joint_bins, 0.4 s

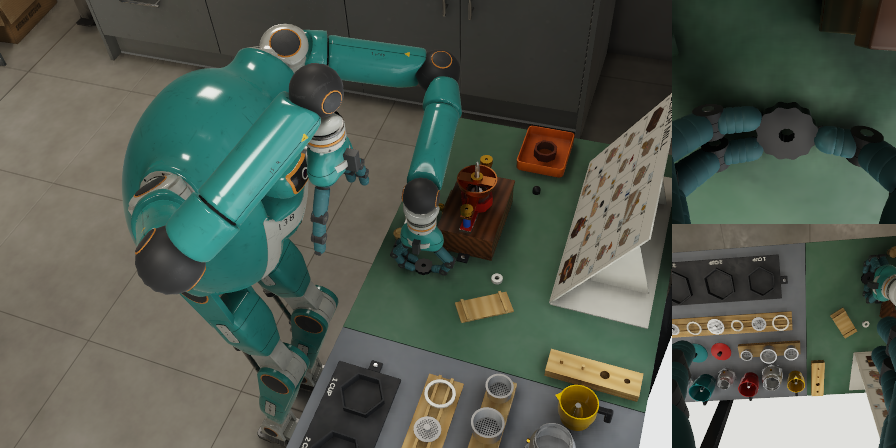R joints 133 73 -71 96 127 -115 -27, 375 -205 471, 1 0 -100, 0 100 0, 126, tips 0 -75 146, 12 74 147, -12 74 147. L joints 84 41 -83 106 -103 77 84, 398 59 -1, -2 0 -100, 100 1 -2, 33, tips 0 28 128, 12 -22 130, -12 -21 130. Torso joints 463. Base. Camera 789 -893 1352, -35 56 -75, 91 40 -12

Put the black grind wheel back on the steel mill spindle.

128 128 128 128 128 128 128 255 128 128 128 128 128 128 128 128 128 130 129 130 130 131 130 129 35 128 127 128 128 130 127 128 130 127 128 128 128 128
